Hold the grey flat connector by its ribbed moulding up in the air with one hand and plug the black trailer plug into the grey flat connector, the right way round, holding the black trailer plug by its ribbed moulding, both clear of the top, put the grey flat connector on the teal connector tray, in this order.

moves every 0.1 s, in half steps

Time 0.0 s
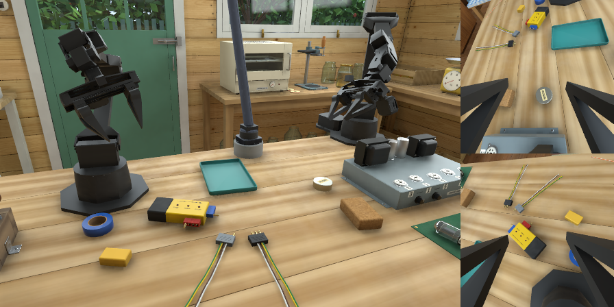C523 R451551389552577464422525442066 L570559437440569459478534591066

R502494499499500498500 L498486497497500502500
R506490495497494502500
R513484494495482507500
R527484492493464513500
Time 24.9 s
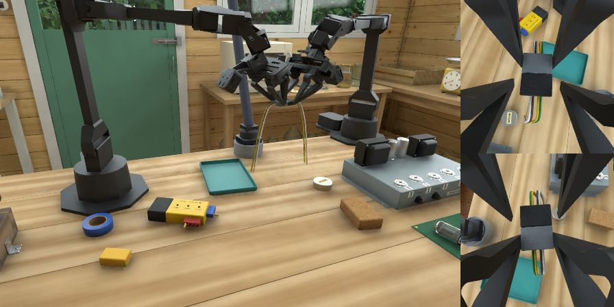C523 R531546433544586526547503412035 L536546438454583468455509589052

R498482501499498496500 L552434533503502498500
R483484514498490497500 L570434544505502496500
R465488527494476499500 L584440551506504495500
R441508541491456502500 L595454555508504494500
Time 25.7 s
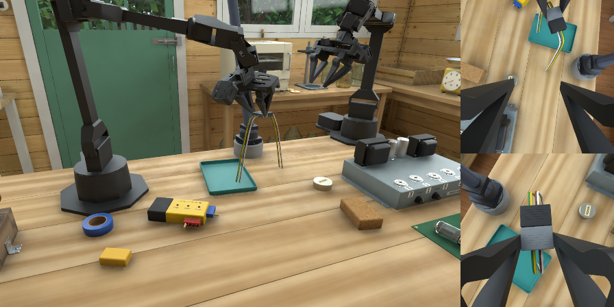C523 R519558441527590534579499438035 L560538451461590480460503591052

R441608509500430503500 L564486539506502495500
R442612500504430502500 L548488531
R440610499506430501500 L534488524502502499500
R443604499510436500500 L521486517
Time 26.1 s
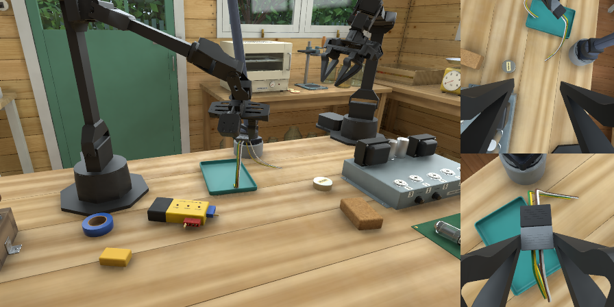C523 R509576441510591541597500477035 L568538456464592484461501592052

R449594500510442500500
R460574498510456500500
R472552497509470498500
R485530497506484498500
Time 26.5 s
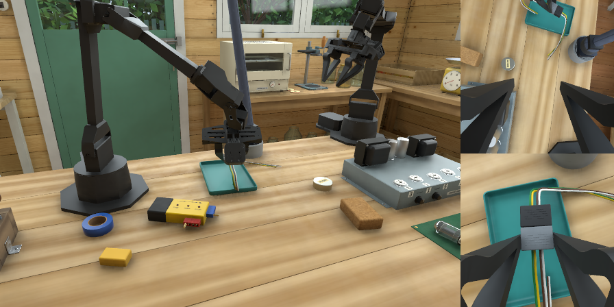C523 R501589441497588547600500507034 L569539456465592485461500592052

hold
hold
hold
hold
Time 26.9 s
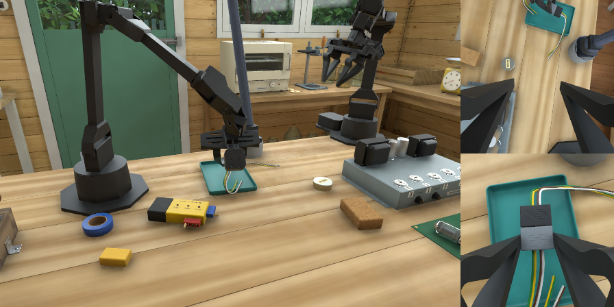C523 R500591441495588548600500510034 L569539456465592485461500592052

hold
R500510497
R499522496
R499530493
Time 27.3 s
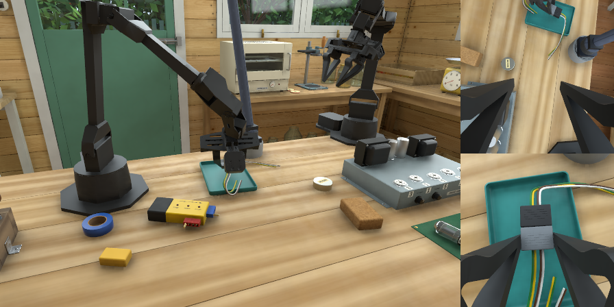C523 R500593441495588548599500510034 L569539456465592485461500592052

R501530492501502502500
R501526492
R501522494
R501520494
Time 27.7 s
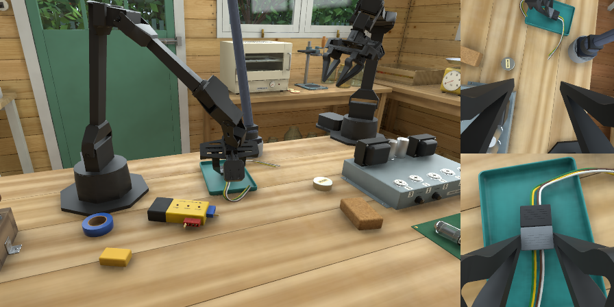C523 R499598440494588548599501510034 L569539456465592485461500592052

R502518496502500499500
R502512496
hold
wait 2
R506492501500500497500
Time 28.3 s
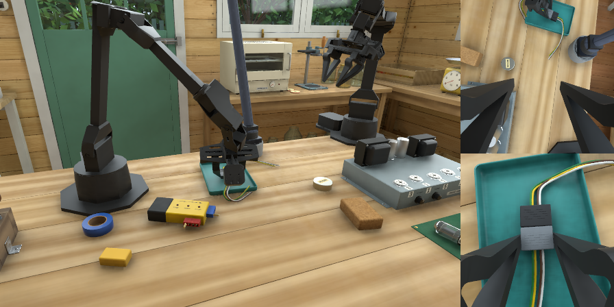C523 R499600439494587548599501511034 L569539456465592485461500592052

hold
hold
hold
R506492501500500497515
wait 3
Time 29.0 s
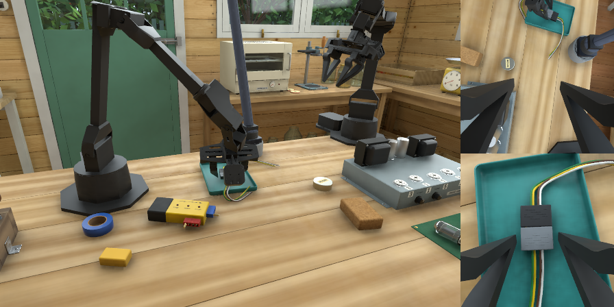C523 R499600439494587548599501511049 L569539456465592485461500592052

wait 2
R511468494499500496500
R514442489498500494500
R515406480495502491500
R516376475491502489500
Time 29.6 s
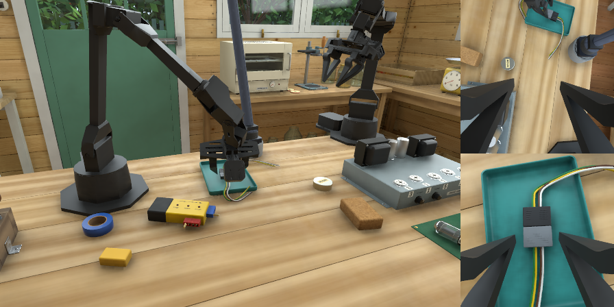C523 R499595438494588548599502510049 L569539456465592485461500592052

R511360469489500489500
R508356465484500490500
R506366462484498490500
R507382464485500491500
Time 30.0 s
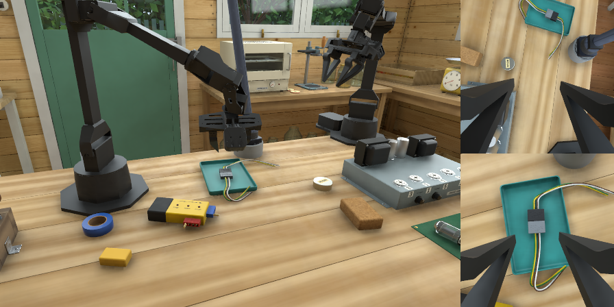C523 R500576434496591542600500510049 L569539456465592485461500592052

R506406469488500491500
R507426477
R506448485
hold
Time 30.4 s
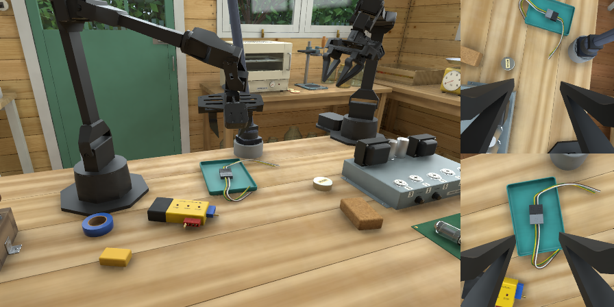C523 R500566430496593537599500510049 L569539456465592485461500592052

hold
hold
hold
hold
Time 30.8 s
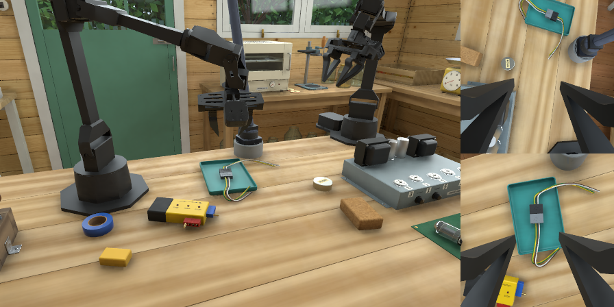C523 R500565430496593537599500510049 L569539456465592485461500592052

hold
hold
L502484503
hold
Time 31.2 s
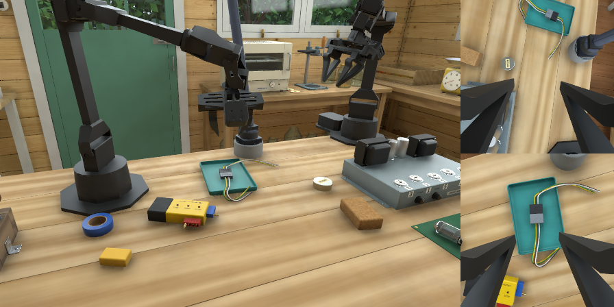C523 R500565430496593537599500510049 L569539457465592485461500592052

done
